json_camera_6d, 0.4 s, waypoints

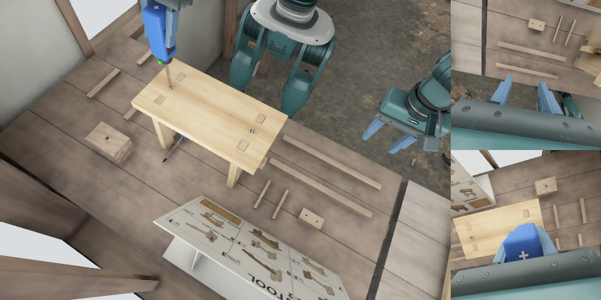R -133 -232 533, -20 64 74, -85 -48 19, 42. L 337 -20 570, -6 45 89, -85 -49 19, 50. Base. Camera 750, 6 -45 -89
{"right": {"position": [-0.133, -0.232, 0.533], "rotation": [-0.480, 0.596, -0.643, -0.855, -0.483, 0.190], "gripper": 0.042}, "left": {"position": [0.337, -0.020, 0.570], "rotation": [-0.517, 0.747, -0.418, -0.854, -0.486, 0.188], "gripper": 0.050}, "base": [0.000, 0.000, 0.000]}

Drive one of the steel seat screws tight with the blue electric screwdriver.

{"right": {"position": [-0.134, -0.228, 0.540], "rotation": [-0.485, 0.601, -0.636, -0.855, -0.478, 0.200], "gripper": 0.032}, "left": {"position": [0.337, -0.020, 0.570], "rotation": [-0.516, 0.745, -0.423, -0.855, -0.481, 0.195], "gripper": 0.050}, "base": [0.001, 0.000, 0.000]}
